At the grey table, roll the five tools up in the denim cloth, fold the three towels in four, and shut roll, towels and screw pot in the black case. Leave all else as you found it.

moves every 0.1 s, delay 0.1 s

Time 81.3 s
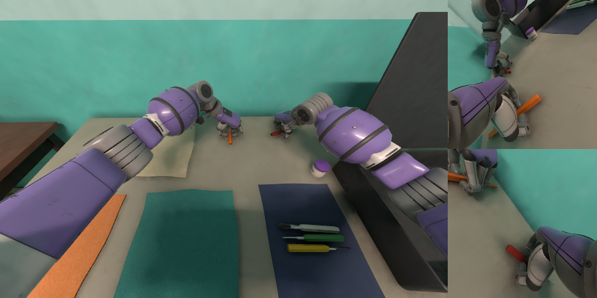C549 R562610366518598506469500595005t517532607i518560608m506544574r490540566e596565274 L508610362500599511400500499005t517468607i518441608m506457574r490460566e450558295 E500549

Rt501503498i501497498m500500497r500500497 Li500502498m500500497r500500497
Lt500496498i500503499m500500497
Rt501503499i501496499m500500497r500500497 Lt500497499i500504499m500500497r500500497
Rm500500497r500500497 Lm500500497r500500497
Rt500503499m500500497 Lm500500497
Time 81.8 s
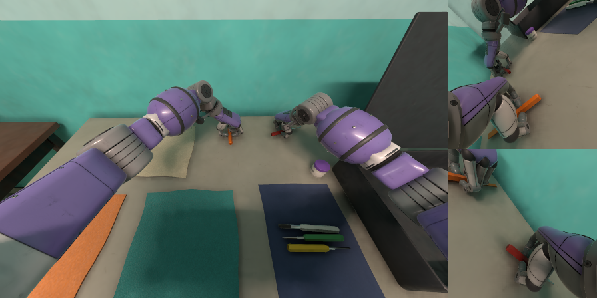C549 R562610366518598506469500595004t518533606i519560607m507544571r490540563e596565274 L508610362500599511400500499004t518467606i518441607m506457571r490460563e450558295 E500549

Rm500500497r500500497 L500501500m500500497r500500497
R500498500m500500497 L500498500
R500494500e503494501 L500494500m500500497r500499498
R501491500m500500497r500501498 L500491500
R501490500 L500490500
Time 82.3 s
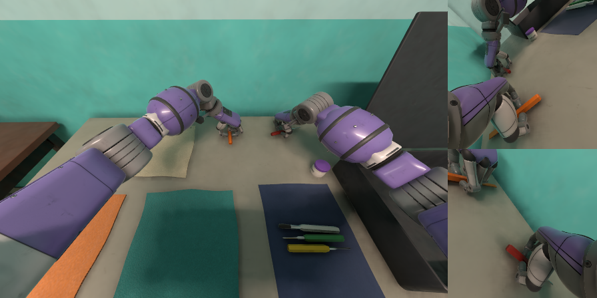C549 R562609366518598506469500595004t518533606i519559607m507544566r490540559e596564274 L508609361500599511400500499004t518467606i518441608m507457567r490459559e449557295 E500549

R499490500 L500490500m500499499r500499499
R499491500m500501500r500501499 L500490500
R500491500 L500490500
R500491500 L500491500
R500494500
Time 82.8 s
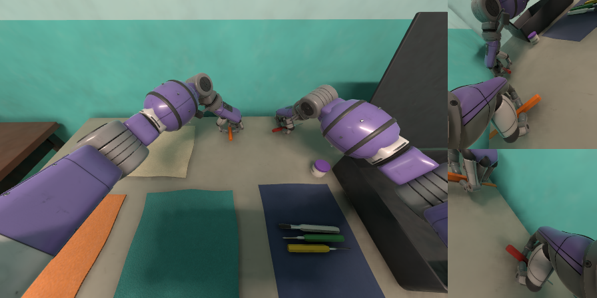C549 R562604366518598506469500595004t518533606i519559607m507545564r490542557e597562275 L508604361500599511400500499004t518467606i518441608m506456565r490458557e448556295 E500549

hold
L500500500
hold
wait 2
R495495494500502500500 L495497496500494500500
R490491487500503500500 L489494491500488500500e468506494
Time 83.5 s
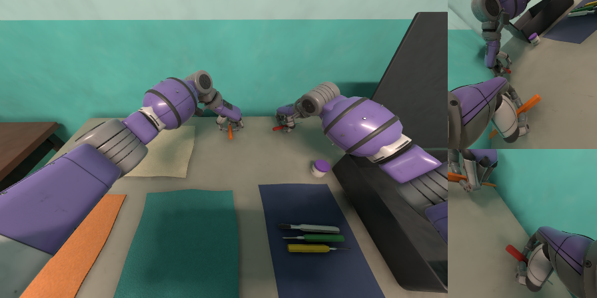C549 R562602365518598506469500595004t518533606i519559607m507545565r490542557e597562275 L508602361500599511400500498004t518467606i518441608m506456565r490458557e448555296 E500549

R487489484500503500500 L486493487500485500500
R488489485500503500500 L487494487500485500500
R488490486500504500500 L488495488500485499500
R487491486500504500500 L487494488500486499500
R487491485499503500500 L486494488499486500500
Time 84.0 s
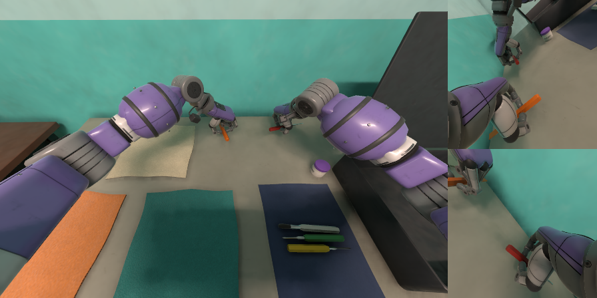C549 R555596357519598505476500597004t518533606i519559607m507545565r490542557e598562273 L500599355497599511404500470004t518467606i518441608m506456565r490458557e431559291 E500549

R487492485499503500500 L485495487499485500500
R487493486500503500500 L485495488500485500500
R486494486500503500500 L484496488500486500500
R486495487499503500500 L484496488499486500500
R486497487499503500500 L484497488499485500500t500497498i501505498
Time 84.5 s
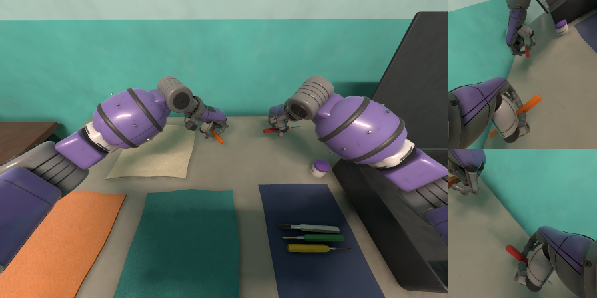C549 R548592349519598504481500598004t518533606i519559607m507545565r490542557e598562274 L492596348494599509416500446004t518467606i518441607m506456565r490458557e419560285 E500549

R486497487500503500500 L483498488500485500500
R486497487500503500500 L482497488500486500500
R486497486 L482497488500486500500e484497490
R486497487499502499500 L482497488500486500500
R485497487499503499500 L481497488499485500500
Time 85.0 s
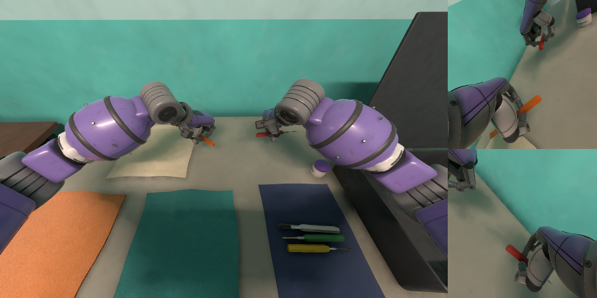C549 R540591342519598503486500599004t518533606i519559607m507545565r490542557e595564275 L482594341492599508434501425003t518467606i518442607m506456565r490458557e410560279 E500549

R485497487500503500500e492500506 L480498488499485500500
R485498487500503500500 L479498488500485501500
R485498487500503500500 L479498487500486501500
R485498488 L479498487500486500500
R484498488500502500500 L478498488499485500500
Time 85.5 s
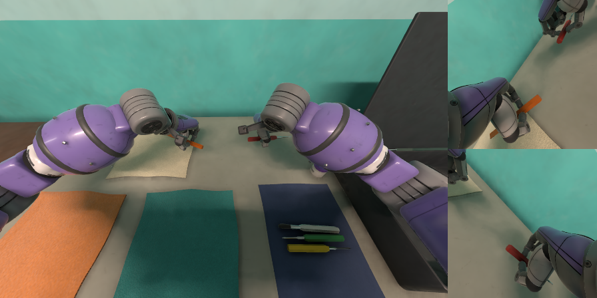C549 R532589335519598502492500600004t518533606i519559607m507545565r490542557e590565278 L471593334491599505458501409003t518467606i518442607m506456565r490458557e402560273 E500549

R484498488500503500500 L478498488499485500500
R484499488499503500500 L478499487500486501500
R484499488499503500500 L477499487500486501500
R483499488500503500500 L476499488500485500500
R483499488500502500500 L475500488499485500500
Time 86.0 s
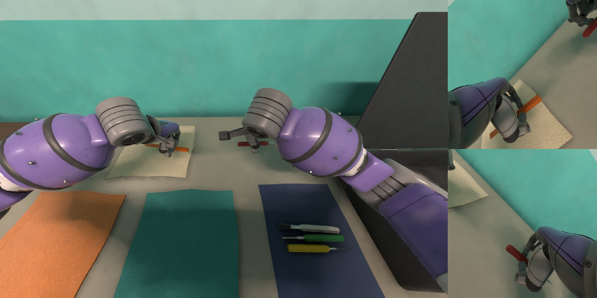C549 R523589328519598500497500600004t518533606i519559607m507545565r490542557e583568281 L459592327490599502484501401003t518467606i518442607m506456565r490458557e396559266 E500549

R485499490500502500500 L477500488499487500500
R491500494 L486499492500492501500
L495500498500497501500
R500500500
R500500500
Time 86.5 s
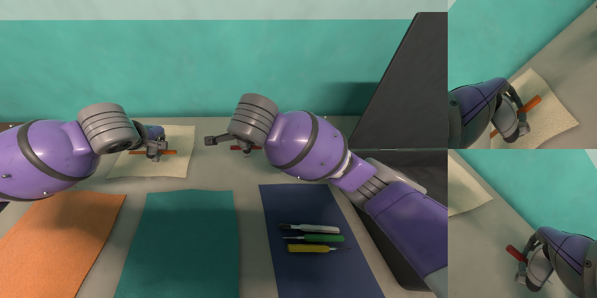C549 R518588325519598500500500600004t518533606i519559607m507545565r490542557e577569283 L451592323489599500500500400003t518467606i518442607m506456565r490458557e391558261 E500549

L500499500
R500495500e496501498 L500494500e502500499
R500486500e494496496 L500486500e506501497
R500478500e494487496 L500478500501500500500e508499496
R500473501501500499500e494482497 L500474500e509496497
